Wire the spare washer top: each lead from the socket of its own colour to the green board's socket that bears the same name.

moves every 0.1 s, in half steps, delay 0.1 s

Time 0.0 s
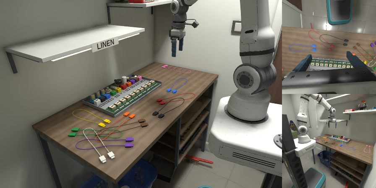C528 R543578520499600501455500411110e588477449

hold
B497500496
B490500486
B480501469
R506498498 B470501452
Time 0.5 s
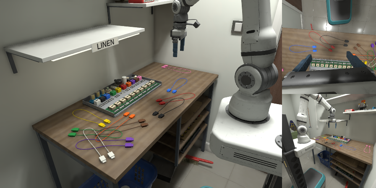C528 R549578519500600500453500412110e592477448

B461501437
R502500501 B454501421
R504498501 B450502409
R504498499 B449502401
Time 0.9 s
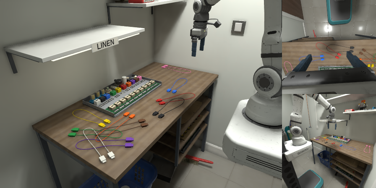C528 R575578517500600501443500418110e606477442

B449503395
B452504395
R499500498500502500500 B457505400
B465504410
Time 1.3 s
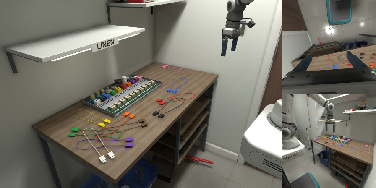C528 R619577511500600501426500433110e635477430

B472506426
B480509452
R494496493 B492508474
R495502503500498500500 B504508482
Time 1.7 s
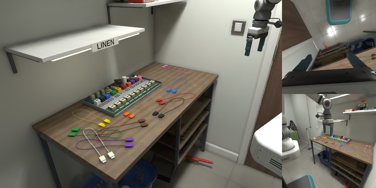C528 R641577508499600501418500443110e646477426

R494504508 B513509474
B523508455
B531506431
R503502503 B538504410
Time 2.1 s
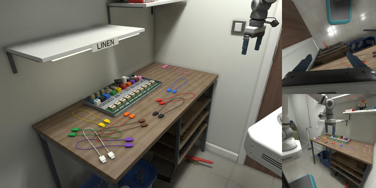C528 R638577515499600501417500444110e643477431

B542503395
R502500499 B543500387
B542498385
R502500501500502500500 B537497391
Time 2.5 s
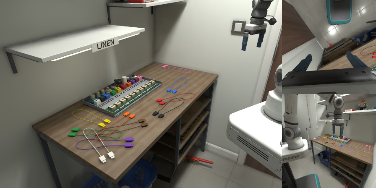C528 R652578534500600501408500461110e639477451

R501498498 B530495407
R499498496500500500500 B522491431
B512489461
R500500500 B506487489
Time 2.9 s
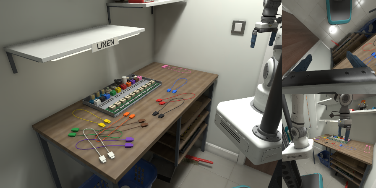C528 R667578539500600501402500478110e640477459

R495496495 B510486510
B520486529
R500504508500498500500 B529488555
R496504507 B536490578
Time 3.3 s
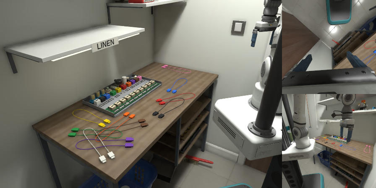C528 R667577544500600501402500479110e640477464

R496500499 B542492595
B546495607
R495500503 B548497616
R496500501 B547498618
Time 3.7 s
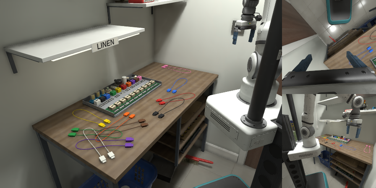C528 R641578567500600501407500463110e628477484

B545501614
B540504602
B531504588
R505498497500500500500 B522506567
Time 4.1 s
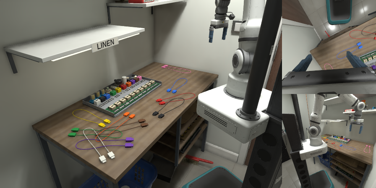C528 R608578582500600501418500443110e614477499

B513510534
R499500498
hold
R508498498
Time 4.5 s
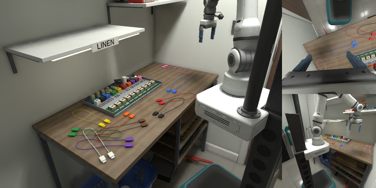C528 R602577584500600501421500439110e611477501

R501500502
hold
hold
hold
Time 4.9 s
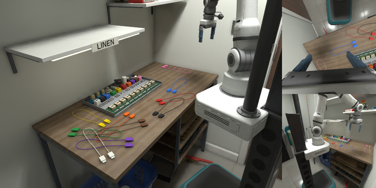C528 R601578585500600501421500439110e610477502

hold
hold
R499500502500500500460 B500500500
R491502513500498500460
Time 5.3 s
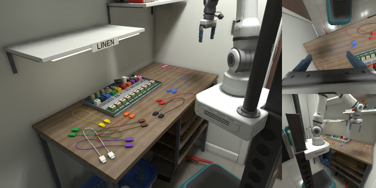C528 R601577585500600501421500439110e610477503

R479510530500496500460
R469530546498494499460
R458550559494492500460
R446568576494490502460
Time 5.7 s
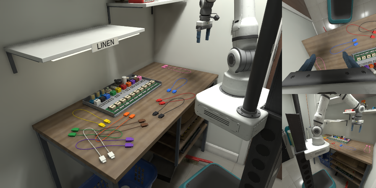C528 R594583594500600498424499435076e607481515

R441574584495490505460
R439572584501492512464
R436572587505492517500
R435572590508492521500
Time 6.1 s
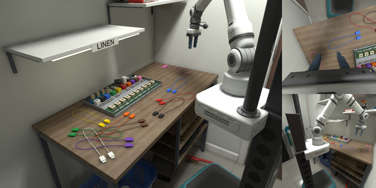C528 R581599612493600497429493430040e601494536

R433572590510492522500
R433570592514492523500
R434568594517494525500
R434566596519494524500
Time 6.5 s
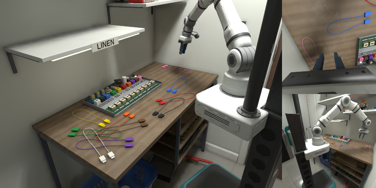C528 R567615632477597504434488426031e597510552

R432562596521496523500
R433560598522496521500
R435560600524496519500
R436560604525496518500
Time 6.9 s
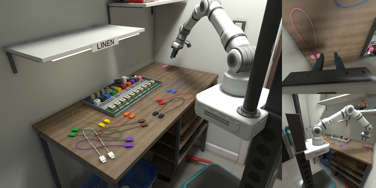C528 R554627650464592515439489422031e594524562

R440556603527498516500
R447552590524498512500
R458548575521498509500
R472542551516498506500
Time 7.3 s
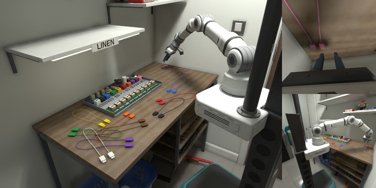C528 R542639670455585528441496419031e590548571

R483534531
R493516514506500500500
R499504504
hold
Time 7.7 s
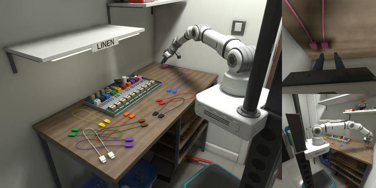C528 R539645676453582533442500418031e588563573

hold
hold
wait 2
R501498502
hold
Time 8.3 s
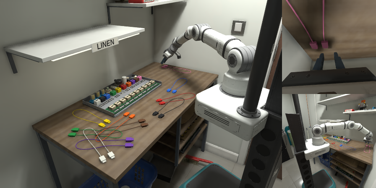C528 R539645676453582534442500419031e588562573

hold
hold
R511518503500502500500
R522538505500504500500
R519548503
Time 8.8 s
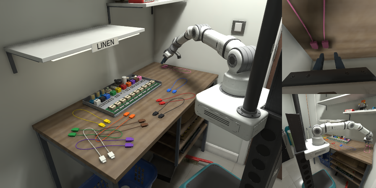C528 R540648677454582534441500419031e589565574

R509540502
R502524501
R501508502
hold
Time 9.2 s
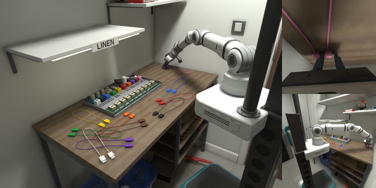C528 R542655677454582534441500420031e589570574

R500498500500500500469
R500498500
hold
hold
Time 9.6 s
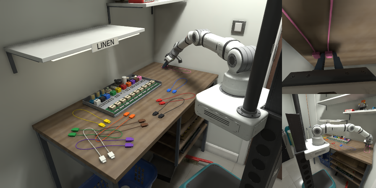C528 R542655677454582534441500420022e589570574

hold
hold
R498478499
R492456494497502505500
R469446477488512516500
